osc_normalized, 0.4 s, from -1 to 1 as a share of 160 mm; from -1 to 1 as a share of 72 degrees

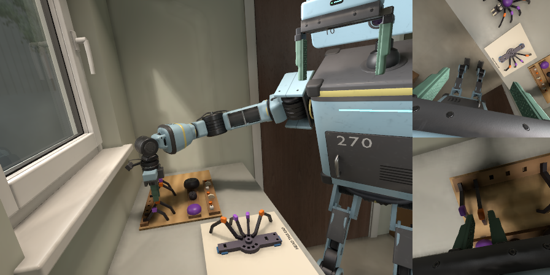R 493 -630 861, 0 0 -100, -66 -75 0, 25. L 431 -33 1272, 0 0 -100, 0 -100 0, 110. Base. Camera 888 70 1290, -69 -68 -27, -67 73 -12

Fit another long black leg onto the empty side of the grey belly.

[-0.005, -0.002, -0.151, 0.000, 0.000, 0.000, 0.55, 0.000, 0.000, 0.000, 0.000, 0.000, 0.000, -1.00, 0.000, 0.000, 0.000]
